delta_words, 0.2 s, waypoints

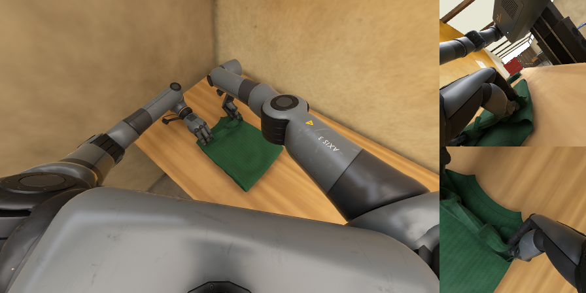R 80 577 467, 51 68 -53, -48 73 49, 0, tips 12 39 123, 24 52 125, 6 58 127, -13 47 121. L -68 574 328, 45 77 -46, -54 64 54, 3, tips 14 -33 123, 24 -51 125, 6 -53 127, -13 -49 121. Base. Head 9 62. Camera 621, 0 88 47, 100 0 0

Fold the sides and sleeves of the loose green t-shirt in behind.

R up 1t511541477i498474487m500482491r500500500 L left 2 tipaway 0 close 3t508458480i498527485m500518490r501501500 B500500500 E500498
